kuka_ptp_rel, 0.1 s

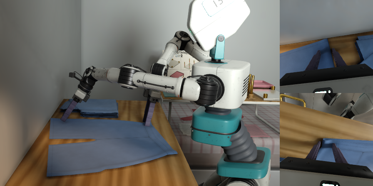R joints 121 6 -114 110 -75 58 -117, 369 40 796, 15 10 -98, -54 84 1, 52. L joints 96 8 -108 43 76 -68 68, 742 187 799, 47 25 -84, 47 -88 0, 50. Torso joints 199. Base. Camera -244 1492 1288, 40 -89 -22, -91 -42 4

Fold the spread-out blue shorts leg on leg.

R: PTP_REL {A1 -0.16, A2 -0.01, A3 0.15, A4 -0.16, A5 0.18, A6 0.06, A7 -0.34}
R: GRIP(39.7)
L: PTP_REL {A1 0.12, A2 0.50, A3 -0.05, A4 0.93, A5 -0.21, A6 0.10, A7 0.56}
L: GRIP(43.9)
